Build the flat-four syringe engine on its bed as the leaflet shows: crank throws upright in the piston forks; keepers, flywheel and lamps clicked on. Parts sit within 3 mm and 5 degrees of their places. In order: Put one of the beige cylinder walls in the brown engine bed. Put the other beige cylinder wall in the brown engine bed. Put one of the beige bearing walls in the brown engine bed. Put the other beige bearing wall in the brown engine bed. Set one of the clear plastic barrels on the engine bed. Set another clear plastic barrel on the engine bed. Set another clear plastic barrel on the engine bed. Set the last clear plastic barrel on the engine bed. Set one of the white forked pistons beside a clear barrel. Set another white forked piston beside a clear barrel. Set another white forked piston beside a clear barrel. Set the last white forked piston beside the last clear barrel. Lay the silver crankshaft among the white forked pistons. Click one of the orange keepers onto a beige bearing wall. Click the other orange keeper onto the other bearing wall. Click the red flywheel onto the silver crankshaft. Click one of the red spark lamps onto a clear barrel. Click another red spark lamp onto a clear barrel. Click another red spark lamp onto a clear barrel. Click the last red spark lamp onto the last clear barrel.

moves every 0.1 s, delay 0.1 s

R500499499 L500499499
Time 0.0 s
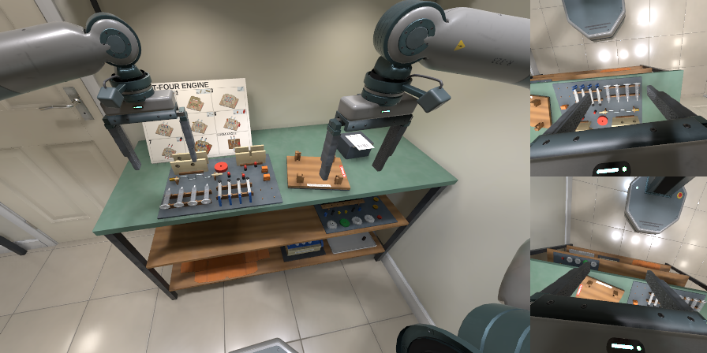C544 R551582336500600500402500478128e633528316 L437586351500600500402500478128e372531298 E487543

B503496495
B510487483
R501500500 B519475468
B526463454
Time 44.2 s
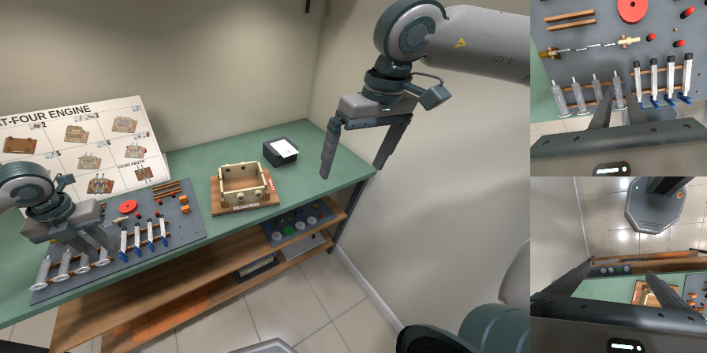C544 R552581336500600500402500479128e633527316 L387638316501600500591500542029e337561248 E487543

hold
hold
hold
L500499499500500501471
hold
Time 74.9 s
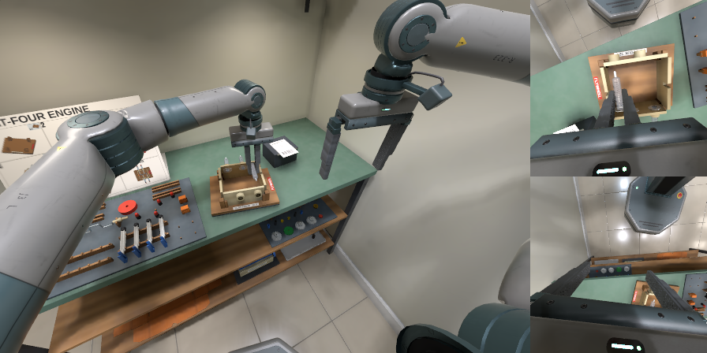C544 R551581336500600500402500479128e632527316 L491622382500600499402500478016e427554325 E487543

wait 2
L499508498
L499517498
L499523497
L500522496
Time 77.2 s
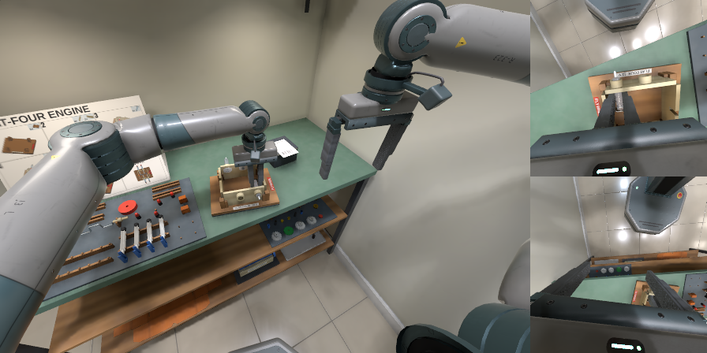C544 R551581336500600500402500479128e632527316 L493631370500600499402500478016e421558325 E487543

L500499499500500500507
hold
hold
L499494500
L498485502
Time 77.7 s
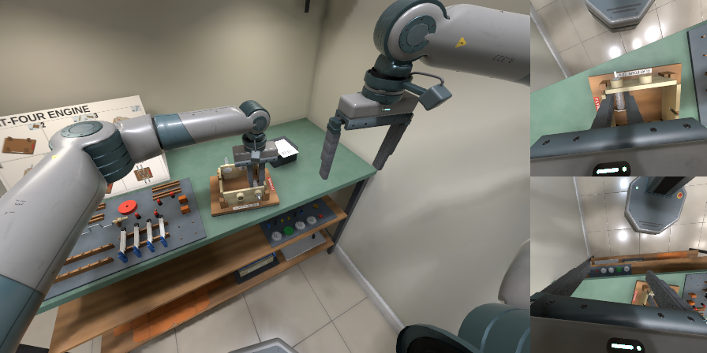C544 R551581336500600500402500479128e632527316 L494631370500600499402500478023e422558325 E487543

L496480511
L494484522
L492492530
L491498532501500500500
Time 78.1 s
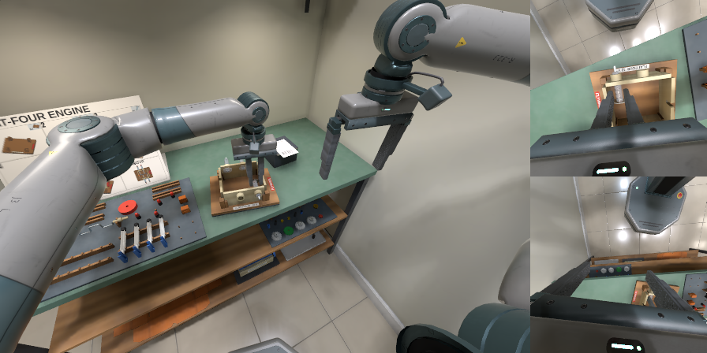C544 R551581336500600500402500479128e632527316 L493626374500600499402500479023e423556325 E487543

L493504525501500500490
L496511514
L499514499
L503510484
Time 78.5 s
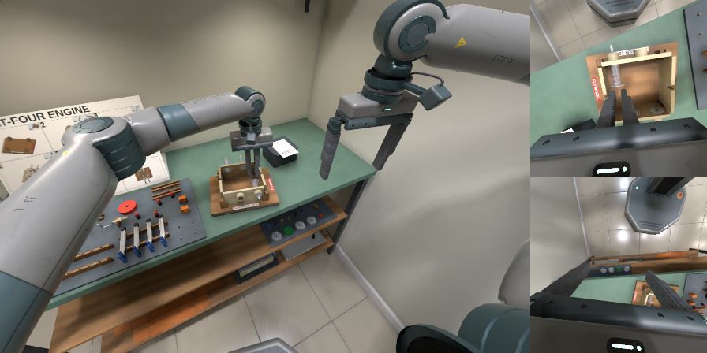C544 R551581336500600500402500479128e632527316 L491627383500600499402500478013e428557325 E487543

L505503473
L506500468e487500498
L505499469e490498499
L505499474
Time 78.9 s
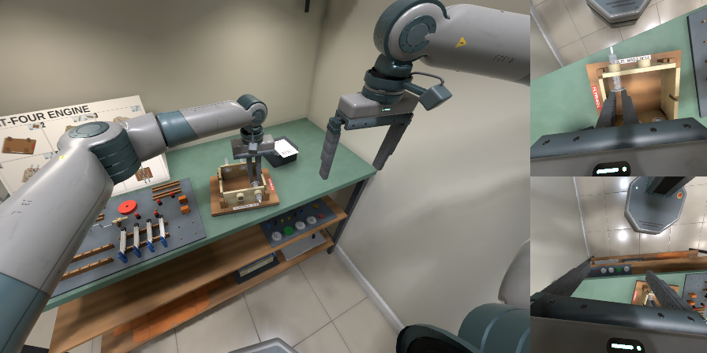C544 R551581336500600500402500478128e632527316 L492630376500600500402500479013e424559325 E487543

L503500482
hold
hold
L500499497
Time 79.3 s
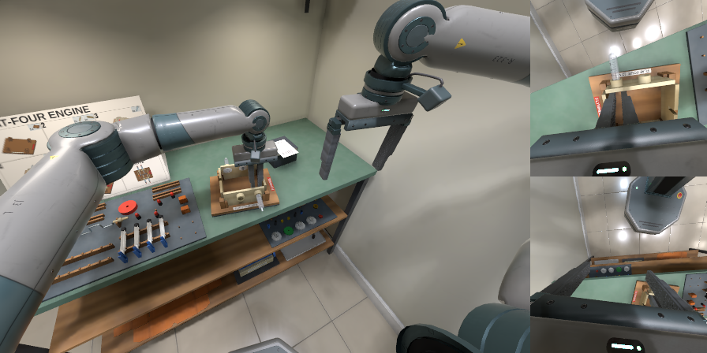C544 R551581336500600500402500479128e632527316 L493630370500600500402500479013e421558325 E487543

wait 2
L499498501
L499496504
L498488505
L497479504
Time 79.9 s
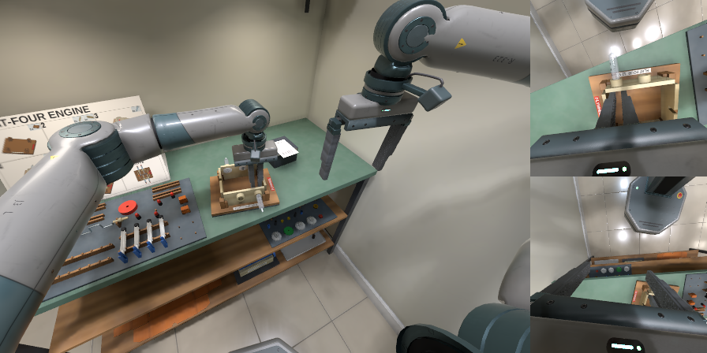C544 R551581336500600500402500479128e632527316 L493630370500600500402500478013e421558325 E487543

L493475500500503500500
L487477495500507500500
L472482485500517500500
L456486477500526500500e454493488
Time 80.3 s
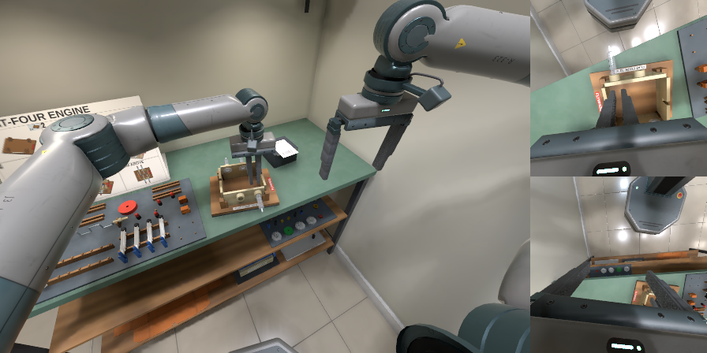C544 R551581336500600500402500479128e632527316 L491623371500600500402500482013e420554324 E487543

L440490469500535500500e438495481
L432493464500541500500e431495474
L428497461500544500500
L427499460499545500516
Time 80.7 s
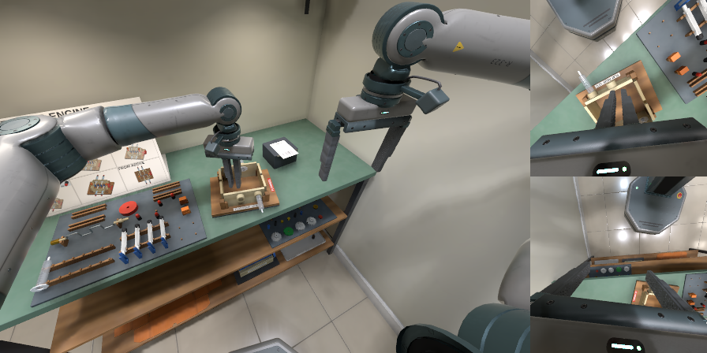C544 R551582336500600500402500478128e632527316 L474620362500600501402500519013e400553318 E487543

L427499460499545501500
L426500459499545501500
L426501459499545501500e439503450
L425502460499545500500e442501445
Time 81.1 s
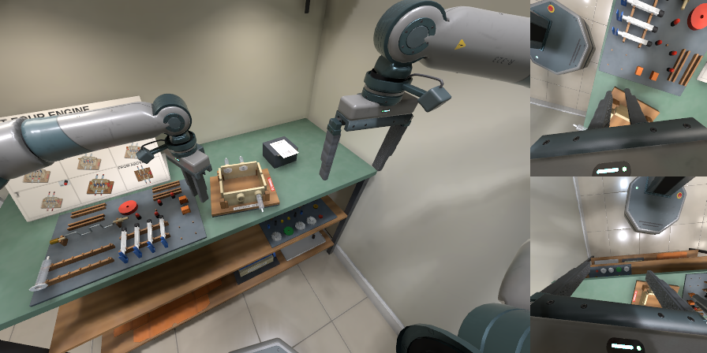C544 R551582336500600500402500479128e633527316 L448619349500600501426499568029e375553304 E487543

L426503460499545500500
L426504460499545500500
L427505460499545501500
L427505461499545501500
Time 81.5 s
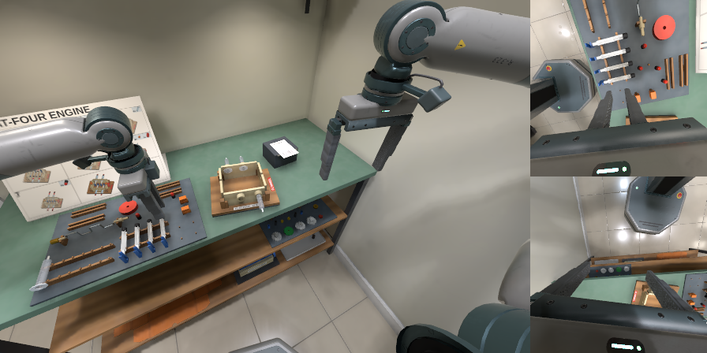C544 R552582336500600500402500479128e633527316 L422620336501600501473500596029e354554283 E487543

L427505461500545501500
L427506461500545501500e468503427
L428507460500545501500e474501427
L429508461499544501500
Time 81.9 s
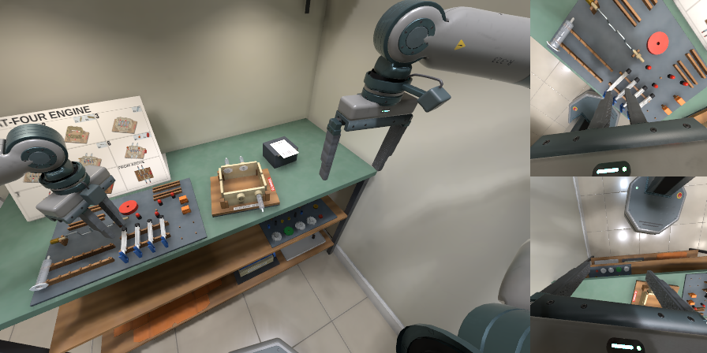C544 R552582336500600500402500479128e633527316 L400622324500600500520499598029e340556258 E487543

L431509462500543500500
L434510465500541500500
L442511469500536500500
L452512474500530501500
